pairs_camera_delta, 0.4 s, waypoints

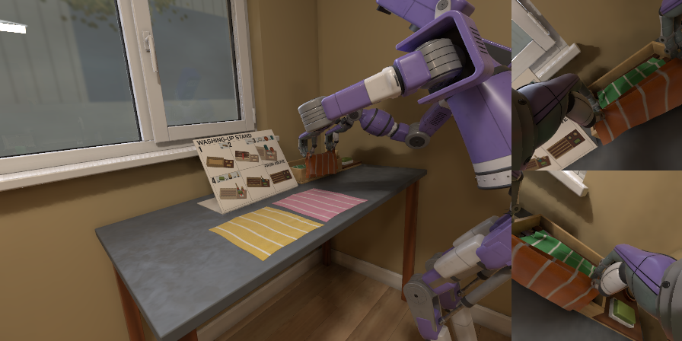R 396 -111 1297, 2 95 30, -61 -23 76, 0, tips 17 47 121, 21 58 125, 4 53 124, -12 50 122. L 251 -76 1177, 2 96 28, 61 21 -77, 0, tips 19 -39 123, 18 -53 125, 7 -49 126, -12 -47 122. Base. Camera 329, -8 -97 -21

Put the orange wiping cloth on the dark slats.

R: position x=-42 y=+25 z=+66 rotation rx=+3.7 ry=-1.0 rz=+2.6 thumb thumb_x=+1 thumb_y=+17 thumb_z=-8 index index_x=-1 index_y=-17 index_z=-7 middle middle_x=+0 middle_y=-5 middle_z=-3 ring ring_x=+0 ring_y=+0 ring_z=+0 | L: position x=-46 y=+25 z=+72 rotation rx=+4.1 ry=-0.9 rz=+2.8 thumb thumb_x=-1 thumb_y=-24 thumb_z=-11 index index_x=+1 index_y=+15 index_z=-6 middle middle_x=-2 middle_y=+10 middle_z=-5 ring ring_x=+0 ring_y=-1 ring_z=+0
